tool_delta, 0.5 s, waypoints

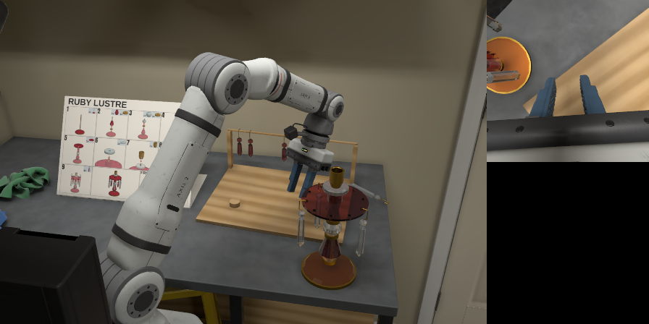R 124 650 1015, -29 92 -25, -65 0 76, 31. Camera 1607, -1 49 87, 100 2 0

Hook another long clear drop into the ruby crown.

R446515494473487577500
